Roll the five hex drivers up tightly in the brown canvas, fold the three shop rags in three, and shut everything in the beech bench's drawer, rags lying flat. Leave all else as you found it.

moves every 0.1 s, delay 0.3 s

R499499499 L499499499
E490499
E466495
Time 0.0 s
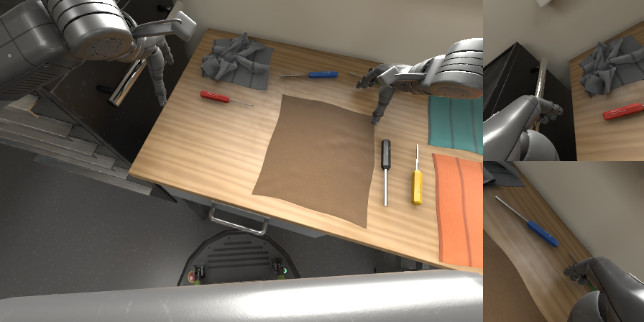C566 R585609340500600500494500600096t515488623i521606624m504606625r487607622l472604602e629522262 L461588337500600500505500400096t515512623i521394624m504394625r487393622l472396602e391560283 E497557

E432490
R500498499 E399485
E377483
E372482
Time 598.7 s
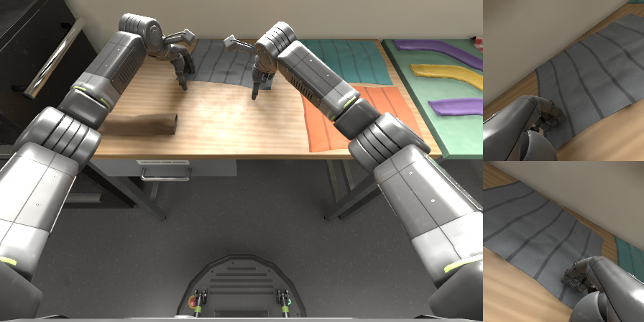C560 R513618386486599497512505599071t515505624i521590625m504590625r488589622l473590609e567580302 L457618396513599494488496401070t515495625i521411626m504410625r488410622l473410609e423576300 E500552

R513502481499498500500m500499501 L511499478499498500500
R513502480499498500500m500498501 L512499477499498500500
R513502479499498500500 L512499477499498500500m500501500
R513502479499498500500 L512499477499498500500
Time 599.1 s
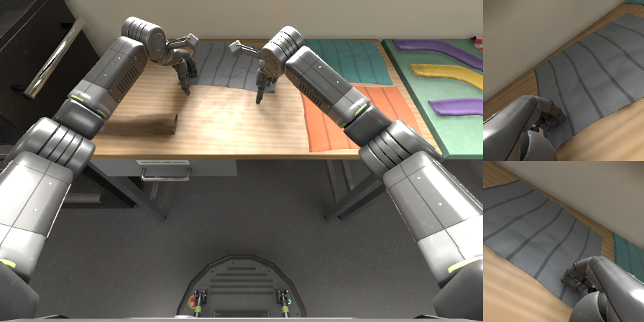C560 R517618379486599497509504599071t515504624i521590625m504591625r488589622l473590609e575584298 L461618389513599494491496401070t515495625i521411626m504410625r488410622l473410609e418580297 E500552

R514503479498497500500 L512498477499498500500
R514503479m499498500 L511498477499497500500
R514503479498498500500m499497500 L512499477
R513502479498498500500 L512500478500498500500
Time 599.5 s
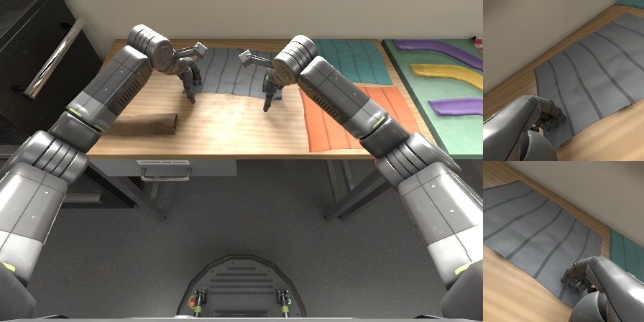C560 R522618372486599497506504600071t515505624i521590625m505590626r488589622l473590609e584587294 L466618379513599494494495400070t515495625i521411626m504411625r488410622l473410609e414584293 E500552

R513502479498498500500 L512500478500498500500
R511502479498498500500 L510500477499498500500
R510502479498498500500 L508500476
R507502478m499499500 L506500476499499500500
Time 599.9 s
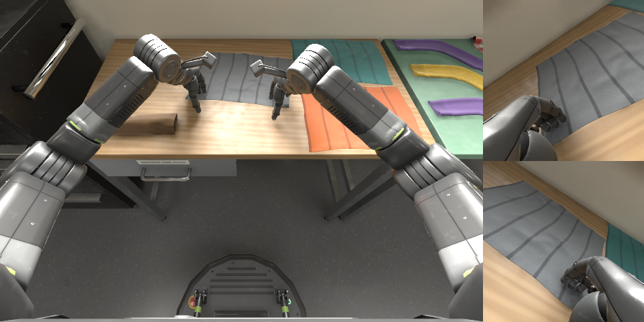C560 R527618364486599496503504600070t515505624i521590625m504589625r488589622l473590609e590588291 L470618371514599495497495400070t515495625i521411626m504411625r488410622l473410609e413587291 E500552

R505502478499499500500 L504500476
R502502478 L501499475
R501501478 L500499475m501501500
R500501477 L499499475
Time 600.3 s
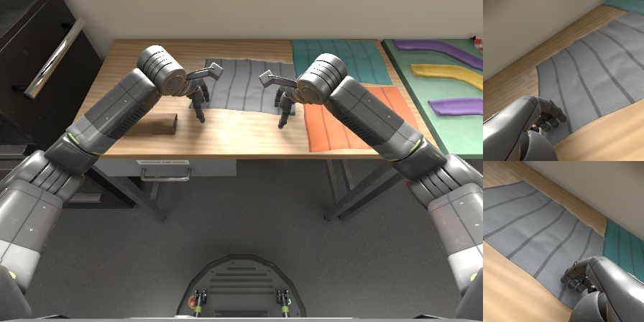C560 R530618355486599496500504600070t515505624i521590625m504589625r488589622l473590609e597590285 L473618360514599494499494400070t515495625i521411626m504410625r488410622l473410609e410590287 E500552

R500501477m500499501 L500499475
R500501477 L500499475
R500501478 L500500475m499500500
R501501478 L500501475
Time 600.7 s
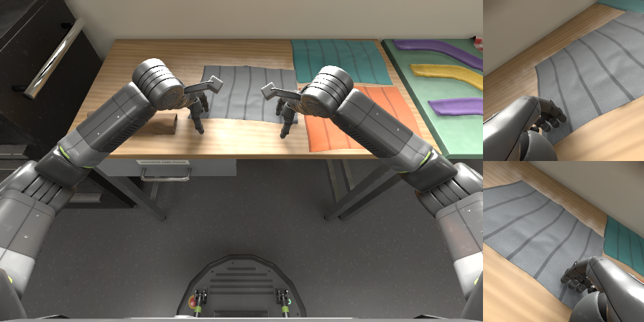C560 R530618347486599496500504600070t515505624i521590625m503589625r488589622l473590609e601592281 L473618350514599494499494400070t515495625i521411626m505411625r488410622l473410609e406593283 E500552

R500501477 L500501475
R500501478 L500501475500500500500
R500501478499500500500 L500501475
R500502479502500500500m501498500 L500501476502500500500
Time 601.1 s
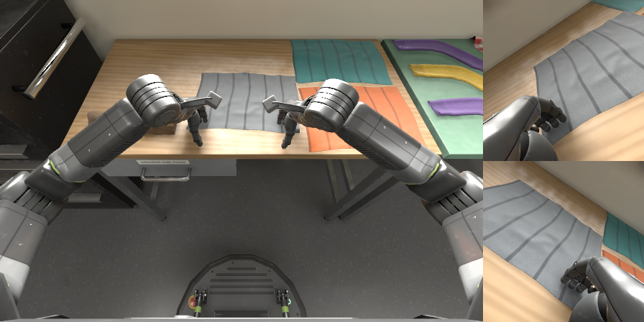C560 R531618339486599496500504600070t515505624i521590625m504590626r488589622l473590609e603593279 L473618341514599495499495400070t515495625i521411626m504410625r488410622l473410609e403594280 E500552

R500503480504500500500 L500502478504500500500
R500503481507500500500 L500503481507500500500
R500504482509500500500m500499500 L500503483509500500500
R500504483511500500500 L500504484511500500500m500502501
